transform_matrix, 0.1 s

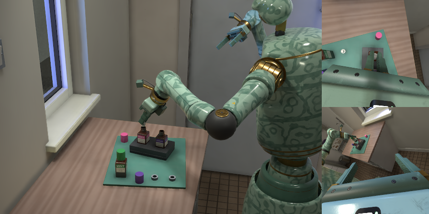R 411 -225 285, 37 78 -51, 71 -59 -39, 110. L 508 394 137, 52 -5 -86, -8 -100 0, 9. Base. Camera -187 1610 849, 41 -81 -43, -89 -46 1
right matrix: 0.602 0.707 0.371 0.411 0.213 -0.590 0.779 -0.225 0.769 -0.390 -0.506 0.285; gripper: 0.110
left matrix: 0.853 -0.082 0.516 0.508 -0.068 -0.997 -0.046 0.394 0.518 0.004 -0.855 0.137; gripper: 0.009
base: 0.000 0.000 0.000

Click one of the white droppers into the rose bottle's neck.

right matrix: 0.602 0.707 0.371 0.411 0.213 -0.590 0.779 -0.225 0.770 -0.390 -0.506 0.285
left matrix: 0.853 -0.082 0.516 0.508 -0.068 -0.997 -0.046 0.394 0.518 0.004 -0.855 0.133; gripper: 0.000
